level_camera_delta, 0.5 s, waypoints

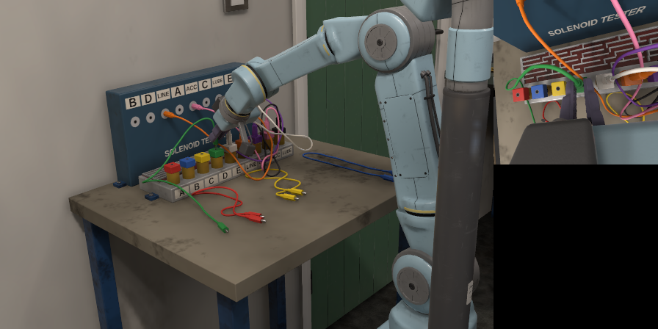R -91 393 1267, -49 72 49, 71 1 70, 11. Camera 504, -2 34 94, 100 5 0

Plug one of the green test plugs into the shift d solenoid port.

R499518500500500500489
